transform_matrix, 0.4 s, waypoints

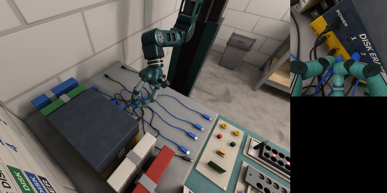R 533 27 120, 75 -9 -66, 23 -89 38, 4, tips 0 -15 152, 0 0 144, -14 8 152. Base. Camera 779 236 542, -53 -36 -77, -59 81 3
matrix: 0.621 0.231 0.749 0.533 0.438 -0.895 -0.087 0.027 0.651 0.382 -0.656 0.120; gripper: 0.004; thumb: 0.000 -0.015 0.152; index: 0.000 0.000 0.144; middle: -0.014 0.008 0.152
base: 0.000 0.000 0.000

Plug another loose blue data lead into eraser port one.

matrix: 0.582 0.306 0.753 0.554 0.486 -0.874 -0.020 0.033 0.652 0.378 -0.657 0.113; gripper: 0.000; thumb: 0.000 -0.005 0.147; index: 0.004 0.002 0.147; middle: -0.002 0.000 0.145
